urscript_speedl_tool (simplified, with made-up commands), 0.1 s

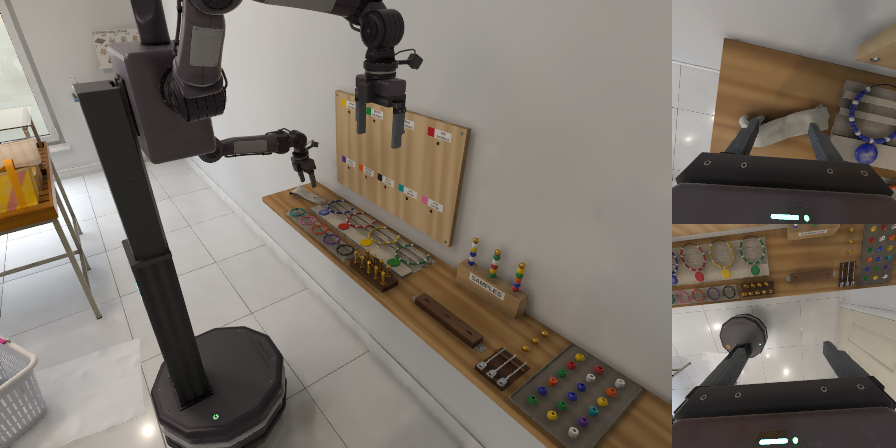R 87 271 831, 0 100 0, 56 0 -83, 110. L -137 717 1563, 16 98 14, 66 0 -75, 70. Base. Camera 793, -1 51 86, 100 2 0

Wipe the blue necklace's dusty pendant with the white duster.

right: speedl(in_tool([0.000, 0.000, 0.000, 0.00, 0.00, 0.00]), a=5)
right: rq_move(0)
left: speedl(in_tool([-0.021, 0.002, 0.045, 0.04, -0.01, -0.17]), a=5)
left: rq_move(93)
set_base([0.000, 0.000, 0.00])
